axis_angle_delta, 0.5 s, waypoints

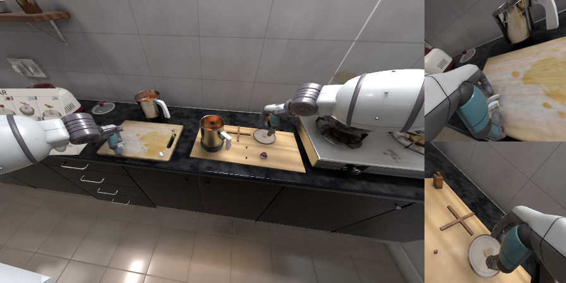R 784 -164 75, 0 0 -100, 94 35 0, 46, tips 21 25 153, 34 91 154, 9 91 155. L 590 544 16, 1 0 -100, -82 -57 0, 28, tips 24 -24 133, 25 -91 135, 8 -54 93. Base. Head 10 47. Camera 212 14 547, 67 12 -73, 17 -99 0

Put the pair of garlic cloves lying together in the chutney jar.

right position: 0.0 0.0 0.0; gripper: 4.6; thumb: 0.0 0.0 0.0; index: 0.0 0.0 0.0
left position: 0.0 0.0 -0.1; rotation: -0.25 0.97 0.04 0.1; gripper: 1.8; thumb: 0.0 -0.6 0.0; index: 0.0 0.8 0.0; middle: 0.0 0.0 0.0
base: 0.0 0.0 0.0
